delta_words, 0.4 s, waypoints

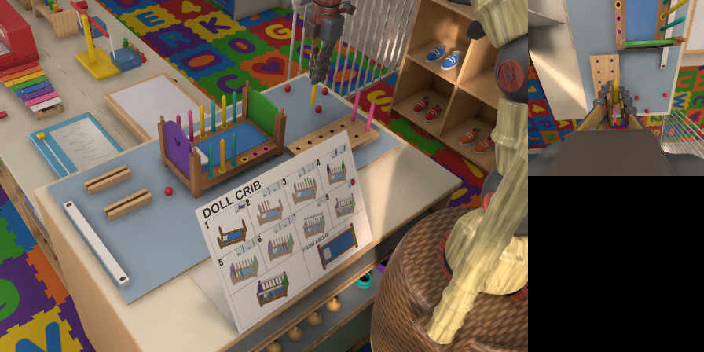R 177 778 1183, 0 100 1, -62 -1 78, 9. Base. Camera 1037, 4 70 71, 100 -5 0

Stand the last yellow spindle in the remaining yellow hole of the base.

R left 117 up 32 near 77 tipaway 0 close 9 B500500500
